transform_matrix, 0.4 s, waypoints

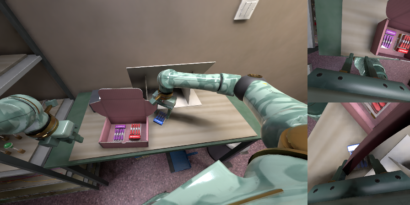R 461 -241 51, -8 13 -99, 83 56 1, 63. L 455 149 125, 9 -14 -99, -43 -90 9, 32. Base. Head -27 47. Camera 150 -36 541, 60 -31 -74, -45 -89 0
right matrix: -0.558 0.826 -0.077 0.461 0.817 0.563 0.127 -0.241 0.148 0.008 -0.989 0.051; gripper: 0.063
left matrix: 0.898 -0.431 0.088 0.455 -0.417 -0.898 -0.139 0.149 0.139 0.088 -0.986 0.125; gripper: 0.032
base: 0.000 0.000 0.000
head: -0.468 0.825

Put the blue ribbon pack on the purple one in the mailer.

right matrix: -0.558 0.826 -0.077 0.460 0.817 0.563 0.127 -0.240 0.148 0.008 -0.989 0.030
left matrix: 0.898 -0.431 0.089 0.455 -0.417 -0.898 -0.139 0.149 0.139 0.088 -0.986 0.125
head: -0.466 0.824
